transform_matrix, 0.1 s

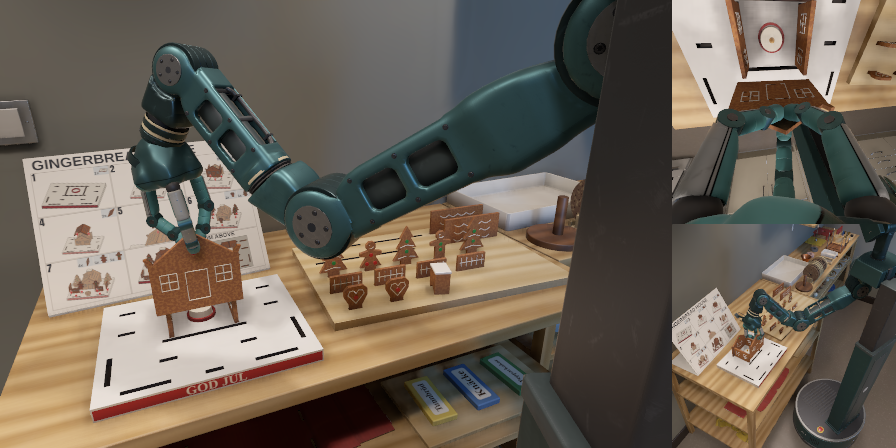R 306 462 184, -2 -18 -98, -14 -97 18, 4, tips 0 -8 150, 6 4 152, -13 7 152. Base. Camera -325 243 448, 93 0 -36, -1 -100 -2
matrix: 0.990 -0.144 -0.016 0.306 -0.144 -0.974 -0.177 0.462 0.010 0.178 -0.984 0.184; gripper: 0.004; thumb: 0.000 -0.008 0.150; index: 0.006 0.004 0.152; middle: -0.013 0.007 0.152
base: 0.000 0.000 0.000

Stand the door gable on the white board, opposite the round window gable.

matrix: 0.990 -0.140 -0.005 0.309 -0.139 -0.973 -0.186 0.463 0.022 0.185 -0.983 0.154; gripper: 0.000; thumb: 0.000 -0.003 0.147; index: -0.006 -0.003 0.143; middle: 0.002 -0.001 0.144
